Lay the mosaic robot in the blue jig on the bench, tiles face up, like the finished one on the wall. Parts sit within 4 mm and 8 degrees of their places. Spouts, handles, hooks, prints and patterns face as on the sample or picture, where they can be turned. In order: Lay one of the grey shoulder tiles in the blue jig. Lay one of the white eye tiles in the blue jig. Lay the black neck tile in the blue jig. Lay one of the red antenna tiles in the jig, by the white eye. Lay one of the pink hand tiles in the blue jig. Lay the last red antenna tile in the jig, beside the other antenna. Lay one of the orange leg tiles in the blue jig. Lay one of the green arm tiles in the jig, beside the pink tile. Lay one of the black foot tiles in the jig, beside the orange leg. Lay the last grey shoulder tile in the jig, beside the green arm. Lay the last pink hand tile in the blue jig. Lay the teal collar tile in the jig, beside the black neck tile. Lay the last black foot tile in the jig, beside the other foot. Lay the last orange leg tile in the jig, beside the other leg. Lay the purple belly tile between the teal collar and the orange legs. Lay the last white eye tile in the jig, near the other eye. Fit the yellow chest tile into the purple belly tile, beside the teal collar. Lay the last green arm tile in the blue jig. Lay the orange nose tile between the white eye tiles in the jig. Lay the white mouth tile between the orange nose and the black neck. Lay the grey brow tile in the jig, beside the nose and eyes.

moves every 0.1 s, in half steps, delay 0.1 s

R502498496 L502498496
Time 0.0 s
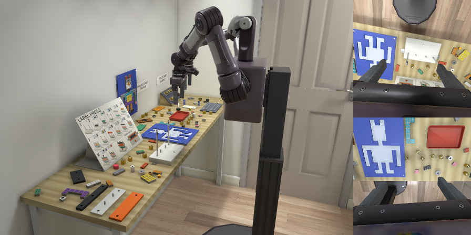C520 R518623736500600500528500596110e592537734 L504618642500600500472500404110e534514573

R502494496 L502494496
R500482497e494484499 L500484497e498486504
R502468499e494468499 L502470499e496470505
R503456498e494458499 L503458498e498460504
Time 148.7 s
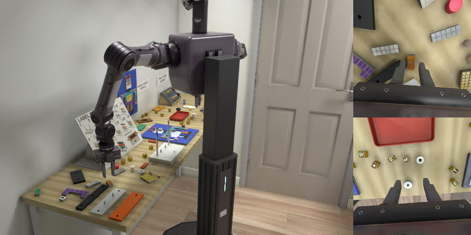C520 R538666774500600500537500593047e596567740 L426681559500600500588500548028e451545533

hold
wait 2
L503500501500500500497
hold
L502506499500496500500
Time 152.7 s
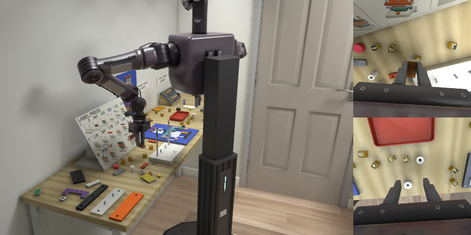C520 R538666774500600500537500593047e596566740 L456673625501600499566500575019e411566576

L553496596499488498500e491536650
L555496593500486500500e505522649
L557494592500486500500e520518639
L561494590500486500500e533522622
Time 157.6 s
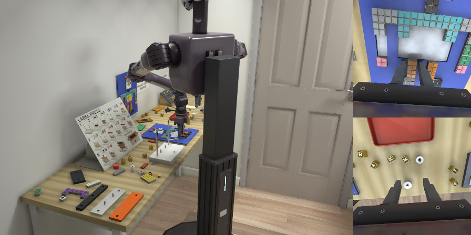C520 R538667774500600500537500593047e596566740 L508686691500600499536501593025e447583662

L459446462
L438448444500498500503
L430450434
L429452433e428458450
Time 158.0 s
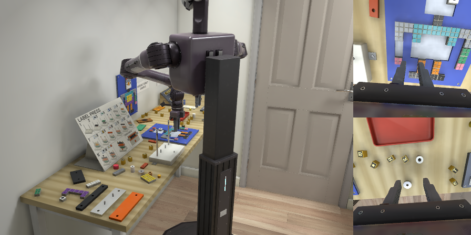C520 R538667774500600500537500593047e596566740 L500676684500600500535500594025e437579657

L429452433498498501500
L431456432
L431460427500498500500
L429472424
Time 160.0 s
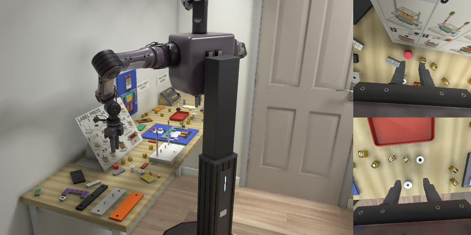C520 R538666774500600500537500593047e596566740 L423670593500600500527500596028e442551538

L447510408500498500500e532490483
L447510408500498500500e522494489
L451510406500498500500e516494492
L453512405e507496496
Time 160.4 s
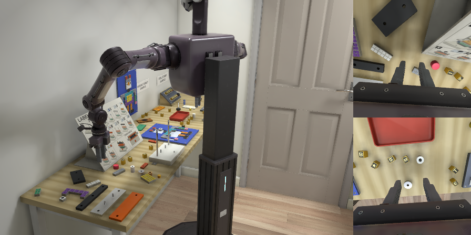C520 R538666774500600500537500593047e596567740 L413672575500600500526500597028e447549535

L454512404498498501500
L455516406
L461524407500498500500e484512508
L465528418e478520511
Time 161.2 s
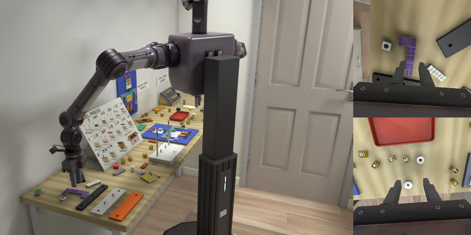C520 R538666774500600500537500593047e596566740 L395681539500600500523500597028e442552537

hold
hold
hold
hold
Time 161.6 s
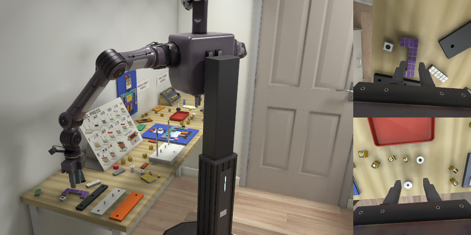C520 R538666774500600500537500593047e596566740 L395681539500600500523500597028e442552537

L504500502
hold
hold
hold
L502512499
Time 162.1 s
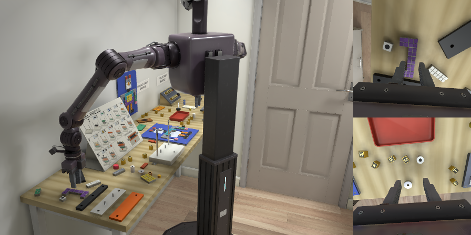C520 R538666774500600500537500593047e596566740 L395682539500600500523500597028e442552537

L501526497502502499500
L501530497
L502526499
L502518499e477504516
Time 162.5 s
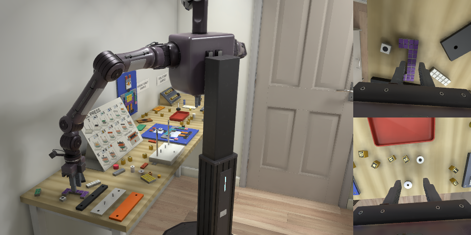C520 R538666774500600500537500593047e596566740 L395686539500600501524499597028e438554540

L502512499e479502515
L503506498
hold
L503498501
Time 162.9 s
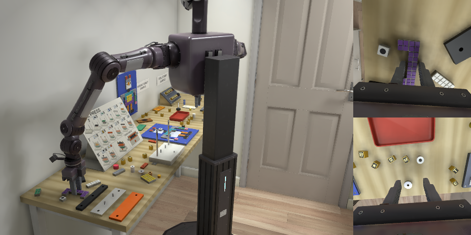C520 R538666774500600500537500593047e596566740 L395690539500600500524499597028e435555542

L503498501500500500483
hold
hold
hold
hold
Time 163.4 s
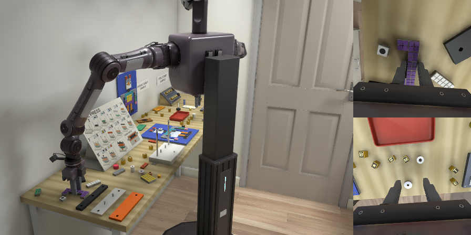C520 R538666774500600500537500593047e596566740 L395690539500600500524500597020e435555542

hold
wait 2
L503468501
L505438504500502500500
L523432523500508500500
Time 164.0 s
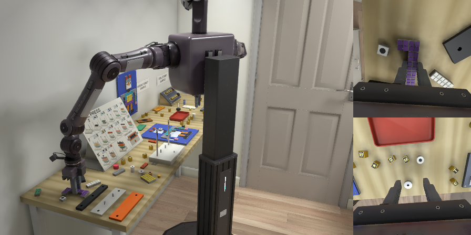C520 R538666774500600500537500593047e596566740 L395685539500600500524500597019e439551539

L541438550500516500500
L554450570500522500500e543470479
L561464582500526500500e534476487
L563476586500526500500e519484493
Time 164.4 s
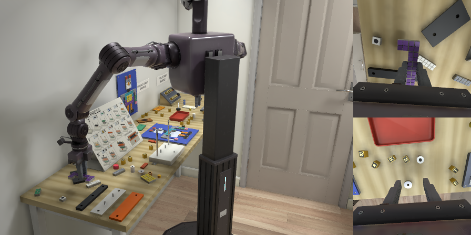C520 R538666774500600500537500593047e596566740 L404673551500600500537500593019e449544535

L566484587502526499500e511490496
L564490588502526499500e497496502
L564496588500526500500e484504508
L563500590500526500500e470510513
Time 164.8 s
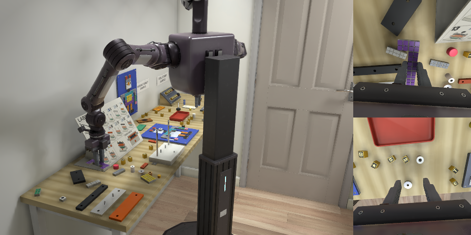C520 R538667774500600500537500593047e596566740 L418670571500600500555500583019e449543535

L562502591502528499500e457520521
L559504591502528499500e450526525
L557504592500526500500e435532539
L555504593500526500500e423540551
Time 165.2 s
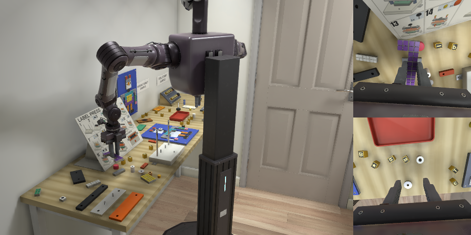C520 R538666774500600500537500593047e596566740 L430671589500600500570500572019e442546538

L555504593501526497500
L554504594502526499500
L554504591500526500500
L555500593500526500500
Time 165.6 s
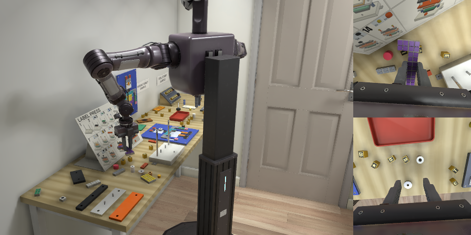C520 R538666774500600500537500593047e596566740 L442672610501600500583499556019e424555552

L555498595500526500500
L555498593500528500500e449548649
L555498593500528500500e465540656
L557496592500526500500
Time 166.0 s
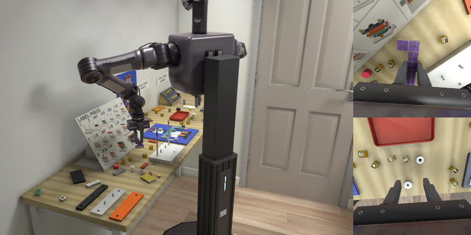C520 R538666774500600500537500593047e596566740 L454672631501600500593499538019e410567581

L562494591499526498500
L562492591502528499500
L562492589502528499500
L563494586502528499500
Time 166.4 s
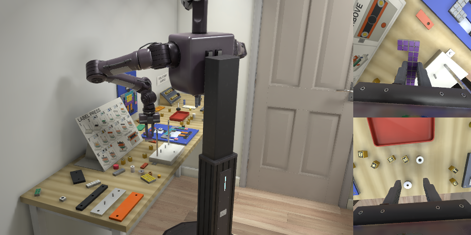C520 R538667774500600500537500593047e596566740 L466671652501600499598499518019e409574613

L565496585503528501500e549510617
L569498585501528502500e556494620
L568500583500528500500e564484611
L567506577502528499500e565492589
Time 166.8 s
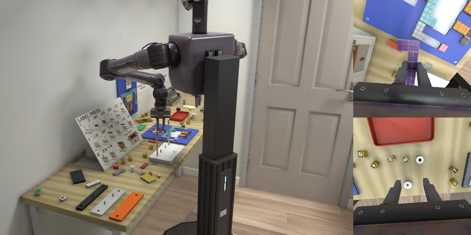C520 R538667774500600500537500593047e596566740 L483671674500600499600500494019e423575645

L564510571502526499500
L557516564502524499500
L552520555502522499500
L544524546502518499500
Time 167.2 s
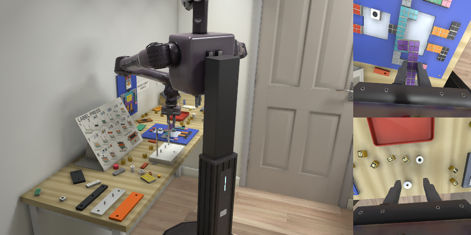C520 R538667774500600500537500593047e596566740 L495673688501600499597499477019e434576657

L537524538502514499500
L525528527501512502500
L514530515501508502500
L508526505
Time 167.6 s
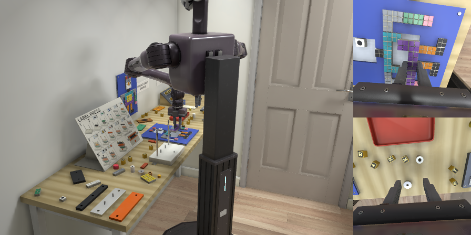C520 R538667774500600500537500593047e596566740 L503679697500600499594500465019e445579663

L502520499e509520495
L499510498
hold
L501498497
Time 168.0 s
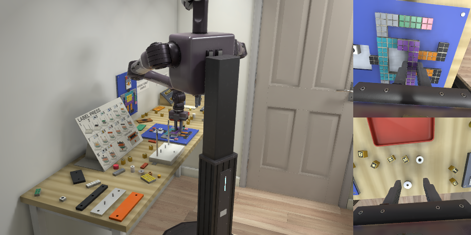C520 R538666774500600500537500593047e596566740 L504684699500600500593500464019e448582663

hold
hold
hold
L498498497
L497498495
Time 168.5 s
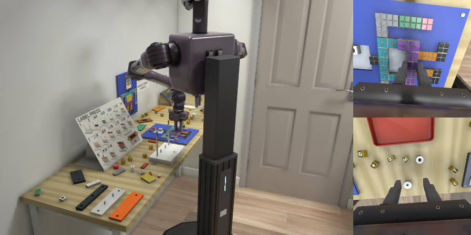C520 R538667774500600500537500593047e596566740 L504684699500600500593500464019e448582663

hold
hold
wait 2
L498500497499502498500
L498504497
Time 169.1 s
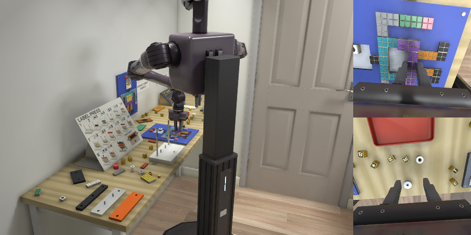C520 R538667774500600500537500593047e596566740 L504684698500600500593500464019e447582663

L498508497
L501508497
L501508497
L500508496
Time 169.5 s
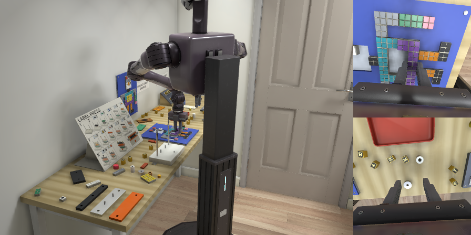C520 R538667774500600500537500593047e596566740 L504686698501600499593499463019e448583663

L498506497
L499504498
L501502497
L501500497
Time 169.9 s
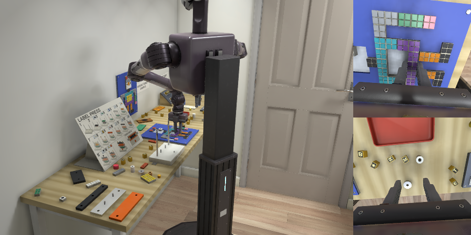C520 R538667774500600500537500593047e596566740 L503688698501600499593499463019e448584662

hold
hold
L501500497500500500510
L501500497500500500506
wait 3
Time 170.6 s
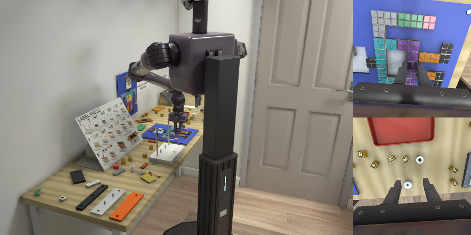C520 R538667774500600500537500593047e596566740 L504688698501600499593499463023e448584662

hold
L498486497
L498462497
L485448483500496500500
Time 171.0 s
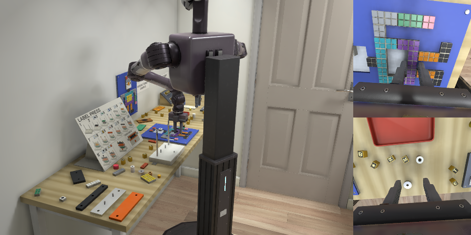C520 R538667774500600500537500593047e596566740 L504686698501600499593499463025e448584662

L463448457500488500500
L442456434501482502503
L432464422500478500500
L429474417500478500500
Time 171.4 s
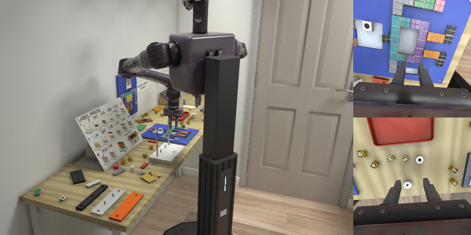C520 R538667774500600500537500593047e596566740 L495675688500600500596500473025e436579657

L429484417500478500500
L433492414499478498500
L433496412497478499500
L433498412498478501500
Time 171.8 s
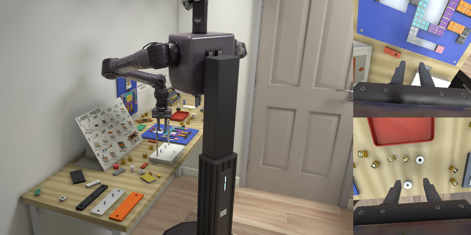C520 R538667774500600500537500593047e596566740 L479672670502600500599498490028e420576639

L432502410500478500500
L436504408500480500500
L437506407500480500500
L438506409500478500500e485470374
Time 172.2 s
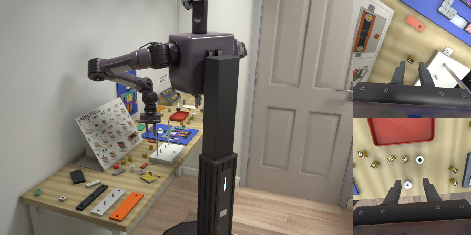C520 R538667774500600500537500593047e596566740 L464673650501600500600499506028e409572615

L438504409498478501500
L440504408498480501500
L442504407500480500500
L441502405500478500500
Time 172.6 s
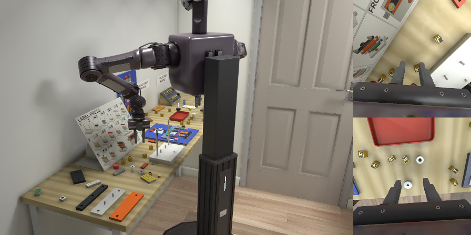C520 R538666774500600500537500593047e596566740 L449674628501600500597499524028e411564576

L440502403501478502500
L443500404501480502500
L444498406500480500500
L442498407500478500500
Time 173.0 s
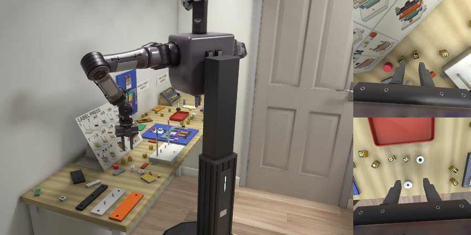C520 R538666774500600500537500593047e596566740 L438674609501600500593499538028e422557555

L442498407501478502500
L442496407499480503500
L444496406498480501500
L442494407500478500500
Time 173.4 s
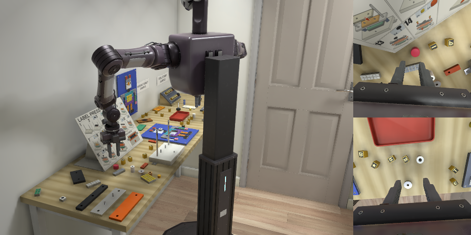C520 R538666774500600500537500593047e596566740 L425673589500600500585500552028e438549540

L442494407500478500500e534486482
L441496409500480500500e527492486
L443496408500480500500e519496489
L442498407498480501500e507498496
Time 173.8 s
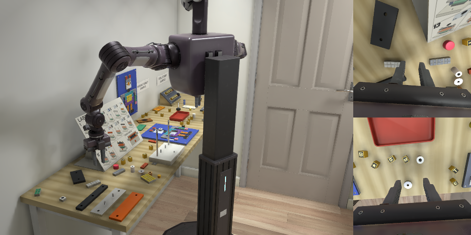C520 R538666774500600500537500593047e596566740 L410672566501600501574499567028e447545535

L442502407499480503500e495500503
L441506409500478500500e487512505
L444508410500478500500e480516510
L444516410498480501500e468520517
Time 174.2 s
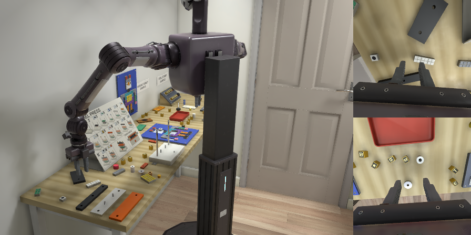C520 R538666774500600500537500593047e596567740 L396674545500600501562499578028e444547537

L447524411498480501500e458528523
L451528422500482500500e453532526
L462532436500484500500
L474522457499490503500
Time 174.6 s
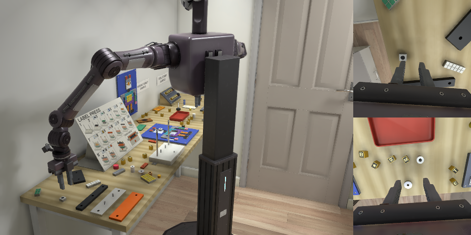C520 R538666774500600500537500593047e596566740 L386680528501600501551499586028e434554543

L490508480
hold
hold
hold
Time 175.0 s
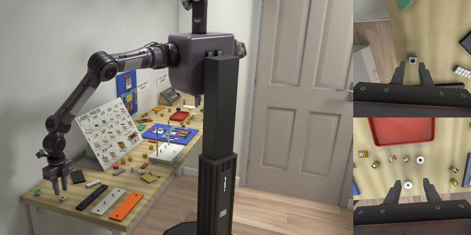C520 R538666774500600500537500593047e596566740 L384681526500600501550499587028e433555544

hold
hold
L502498503
hold
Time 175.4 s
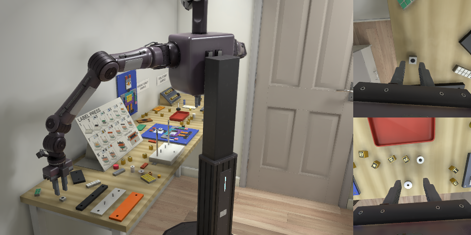C520 R538666774500600500537500593047e596566740 L384682526500600501550500587028e433555544

L504498500
hold
hold
L503512501e480500514
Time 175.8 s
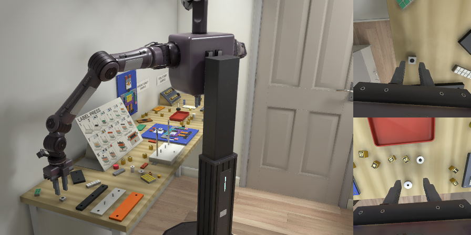C520 R538666774500600500537500593047e596566740 L384682526500600500550500587028e433555544

L502526499498502501500e465506528
L498526497e462508534
L500524500e463510536
L507522500
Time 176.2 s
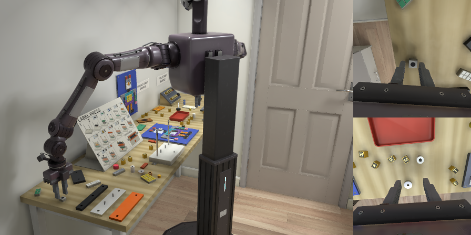C520 R538666774500600500537500593047e596566740 L384687526500600500551500586028e426556551

L505516501500500500500
L504506500
hold
hold
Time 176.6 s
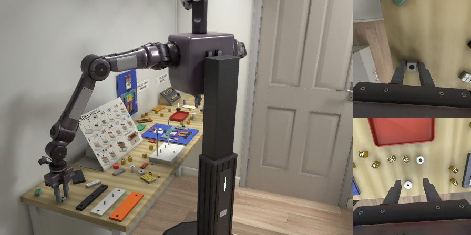C520 R538666774500600500537500593047e596566740 L384690526500600500551500586028e423558554

L502498499500500500483
hold
hold
hold
hold
